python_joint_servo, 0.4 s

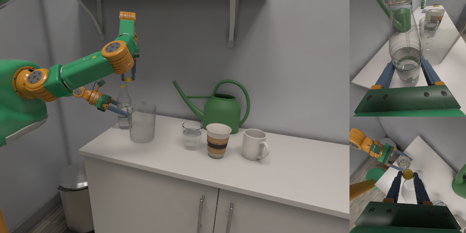R joints 133 62 -101 86 -68 97 -10, 399 -258 248, 30 21 -93, 61 -80 1, 30. L joints 63 -4 -79 63 -101 21 -21, 434 -233 81, 28 -88 -37, -95 -31 0, 60. Torso joints 652. Camera -382 -715 442, 88 28 -38, 32 -95 3
right.servo_j([2.319, 1.081, -1.764, 1.498, -1.183, 1.688, -0.169])
right.gripper.move(0.030)
left.servo_j([1.092, -0.073, -1.377, 1.096, -1.757, 0.374, -0.365])
left.gripper.move(0.060)
torso.move(0.652)

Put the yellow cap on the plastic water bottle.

right.servo_j([2.327, 1.049, -1.745, 1.476, -1.149, 1.715, -0.185])
right.gripper.move(0.001)
left.servo_j([1.094, -0.072, -1.378, 1.098, -1.760, 0.375, -0.361])
left.gripper.move(0.051)
